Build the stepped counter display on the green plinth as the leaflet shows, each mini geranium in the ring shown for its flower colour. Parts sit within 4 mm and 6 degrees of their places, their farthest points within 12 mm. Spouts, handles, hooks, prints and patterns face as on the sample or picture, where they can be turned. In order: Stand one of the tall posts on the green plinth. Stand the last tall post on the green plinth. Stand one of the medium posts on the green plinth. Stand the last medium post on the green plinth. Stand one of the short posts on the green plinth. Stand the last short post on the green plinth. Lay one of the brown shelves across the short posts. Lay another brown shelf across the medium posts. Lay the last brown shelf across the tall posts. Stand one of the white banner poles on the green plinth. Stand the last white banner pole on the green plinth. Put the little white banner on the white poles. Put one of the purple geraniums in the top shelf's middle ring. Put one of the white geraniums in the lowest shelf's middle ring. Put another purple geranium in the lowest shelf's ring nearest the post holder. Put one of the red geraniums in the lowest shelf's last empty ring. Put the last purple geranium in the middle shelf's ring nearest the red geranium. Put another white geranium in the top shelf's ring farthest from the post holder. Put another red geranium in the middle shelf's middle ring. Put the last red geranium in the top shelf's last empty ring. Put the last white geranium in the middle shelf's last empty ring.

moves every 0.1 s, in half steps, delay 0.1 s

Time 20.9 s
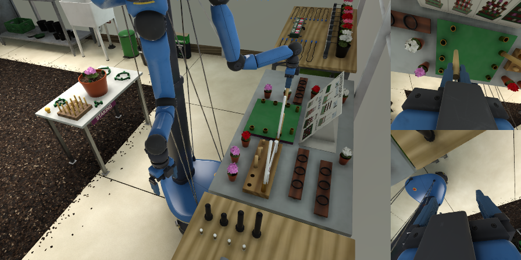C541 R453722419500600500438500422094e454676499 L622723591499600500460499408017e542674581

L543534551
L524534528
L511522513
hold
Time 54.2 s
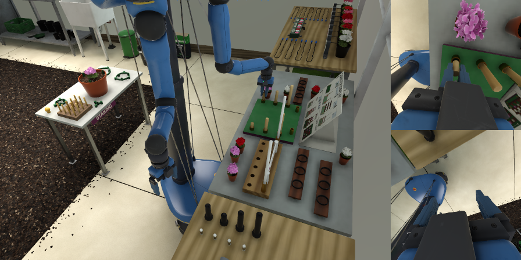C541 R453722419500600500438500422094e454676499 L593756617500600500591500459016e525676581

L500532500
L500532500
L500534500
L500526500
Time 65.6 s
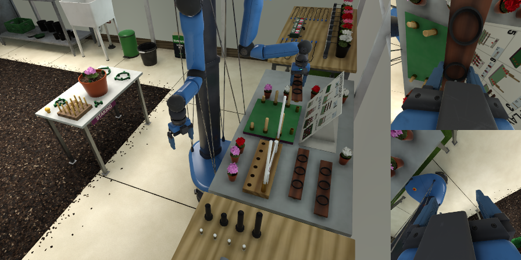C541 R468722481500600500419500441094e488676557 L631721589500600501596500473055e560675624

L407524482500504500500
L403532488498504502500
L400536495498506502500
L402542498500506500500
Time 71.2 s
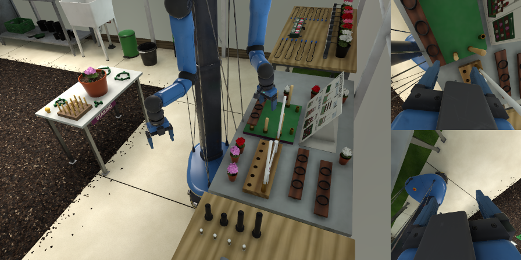C541 R440722482500600500409500459094e477676553 L580721540517598512556500417075e573674615

B518477429
B519475425
B519474423
B519473422
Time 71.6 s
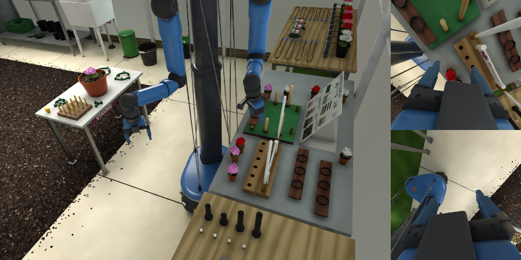C541 R411722490500600500402500480094e463676550 L560721515519598508536500407075e570674590

L498502502 B519473421
B519473422
B519474424
B518475427
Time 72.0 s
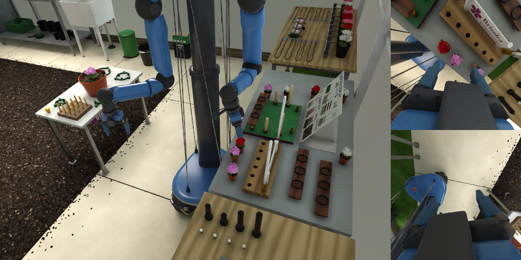C541 R381722506500600500400500504094e447676552 L532721494521598503512500401075e560674564

B517477430
B516479436
B515481442
B513483449
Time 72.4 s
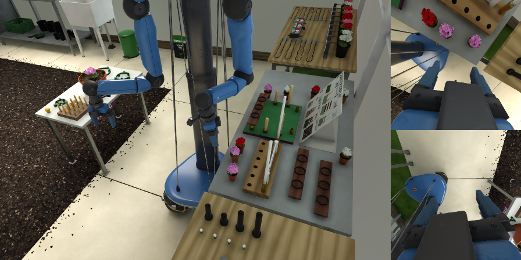C541 R360722524500600500403500525094e434676556 L505721481521598499491500400075e547674544

B511485456
B509488464
B507491472
B505494481
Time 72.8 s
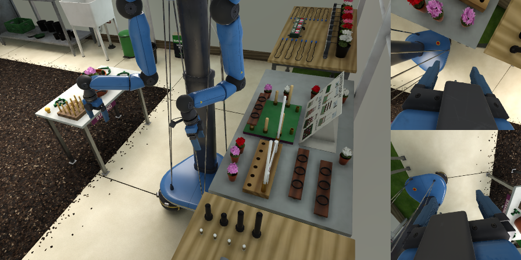C541 R349722538500600500407500537094e426676560 L487721477521598496479500402075e536674532

B502497491
hold
hold
hold
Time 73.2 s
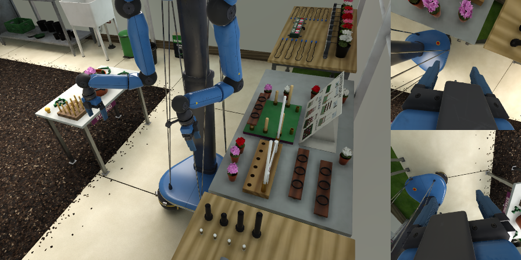C541 R347722541500600500408500540094e424676562 L484721476520598495476500403075e533674530

hold
hold
hold
R500506500 L500506500
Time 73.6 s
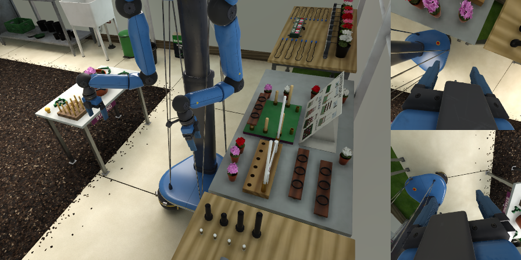C541 R348722541500600500408500540094e424676562 L484721476520598495476500403075e533674530

R500514500e500514500 L502516500e500514500
R502528500e498528500 L502528500e500528500
R502538500e500538500 L500538500e500538500
R500548500e500540500 L498548500e500540500
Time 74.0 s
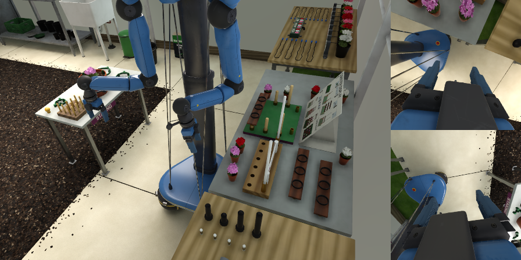C541 R348726541500600500408500540094e424679562 L485725476520598495476500403075e533677530

R498552500e500540500 L498552500e500540500
R498546500e500540500 L500546500e500540500
R500544500e500540500 L500544500e500540500
R502544500e500540500 L500544500e500540500
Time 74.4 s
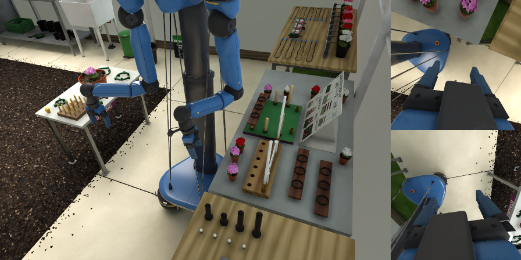C541 R347737541500600500408500540094e424688562 L484736476520598495476500403075e533686530

R502540500e500540500 L500540500e500540500
R500538500e498540500 L500538500e500540500
R500540500e498540500 L500540500e500540500
R500544500e500540500 L500544500e500540500
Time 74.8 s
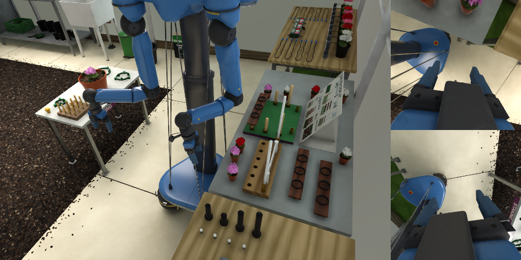C541 R348746541500600500408500540094e424697562 L484745476520598495476500403075e533695530

R500542500e498540500 L500542500e500540500
R500542500e498540500 L502542500e500540500
R500540500e498540500 L500540500e500540500
R500540500e498540500 L500540500e500540500
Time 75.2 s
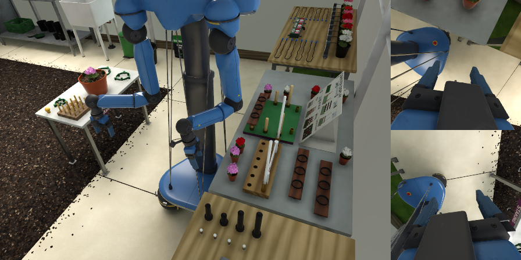C541 R348755541500600500408500540094e424706562 L484754476520598495476500403075e533704530

R500534500e498540500 L500534500e498540500
R500524500e498534500 L500524500e498534498
hold
hold
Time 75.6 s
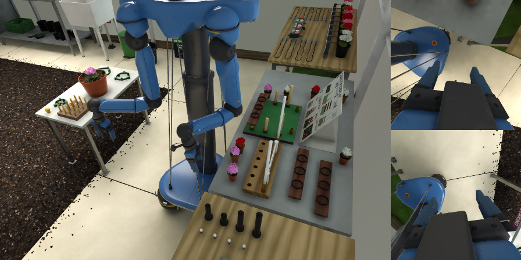C541 R348761541500600500408500540094e424715562 L484760476520598495476500403075e533713530

hold
hold
hold
L519498491500498498500
L541492481498498494500
